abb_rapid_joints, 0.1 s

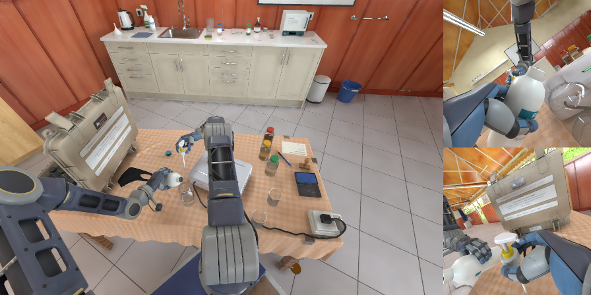R joints 35 81 2 45 56 104 -56, 711 -286 183, -56 77 -32, 81 59 0, 30, tips 13 18 104, 20 61 105, 5 61 105, -9 36 47. L joints 11 64 32 121 -48 -51 -6, 631 -161 140, 15 -60 -79, -54 62 -57, 50, tips 18 -10 104, 16 -73 106, 3 -72 105, -11 -73 102. Torso joints 597. Camera 125 -52 829, 54 -44 -72, -63 -77 0
T_ROB_R: MoveAbsJ [35.0,81.4,2.2,45.0,56.3,103.7,-56.0], vmax, fine, tool0;
T_ROB_R: g_MoveTo 30.5;
T_ROB_R: Set_thumb [12.7,17.9,104.3];
T_ROB_R: Set_index [20.1,60.9,105.2];
T_ROB_R: Set_middle [5.2,61.0,104.8];
T_ROB_R: Set_ring [-9.1,36.0,47.2];
T_ROB_L: MoveAbsJ [10.7,64.0,32.0,120.9,-48.1,-51.1,-6.0], vmax, fine, tool0;
T_ROB_L: g_MoveTo 50.0;
T_ROB_L: Set_thumb [17.6,-10.3,104.5];
T_ROB_L: Set_index [16.3,-73.4,105.7];
T_ROB_L: Set_middle [3.0,-72.5,105.4];
T_ROB_L: Set_ring [-10.5,-72.9,102.0];
Set_torso [596.6];

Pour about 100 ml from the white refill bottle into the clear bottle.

T_ROB_R: g_MoveTo 15.2;
T_ROB_R: Set_thumb [12.9,25.6,103.0];
T_ROB_R: Set_index [19.5,57.1,104.7];
T_ROB_R: Set_middle [5.0,57.8,104.3];
T_ROB_R: Set_ring [-8.6,35.6,47.1];
T_ROB_L: MoveAbsJ [10.7,63.9,32.0,121.0,-48.0,-51.2,-6.1], vmax, fine, tool0;
T_ROB_L: g_MoveTo 35.4;
T_ROB_L: Set_thumb [19.5,-64.3,77.5];
T_ROB_L: Set_index [16.9,-45.1,101.1];
T_ROB_L: Set_middle [3.8,-47.6,99.4];
T_ROB_L: Set_ring [-9.7,-65.2,101.2];
